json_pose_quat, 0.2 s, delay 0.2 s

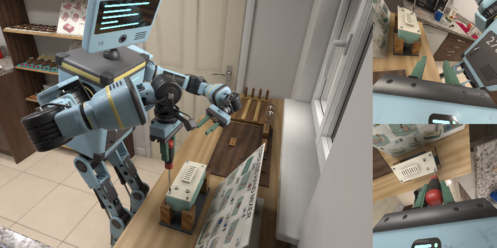R 466 -349 301, 1 1 -100, -11 -99 -1, 29. L 476 23 183, -46 -81 -36, -88 40 24, 42. Base. Camera 714 -910 760, -28 82 -50, 94 33 2
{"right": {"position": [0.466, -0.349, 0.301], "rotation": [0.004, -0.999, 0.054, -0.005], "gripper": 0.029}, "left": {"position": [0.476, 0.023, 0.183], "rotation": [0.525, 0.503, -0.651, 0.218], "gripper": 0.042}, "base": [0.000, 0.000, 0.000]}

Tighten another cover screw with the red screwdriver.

{"right": {"position": [0.467, -0.349, 0.301], "rotation": [0.005, -0.919, -0.395, -0.003], "gripper": 0.000}, "left": {"position": [0.476, 0.024, 0.182], "rotation": [0.525, 0.503, -0.651, 0.217]}}
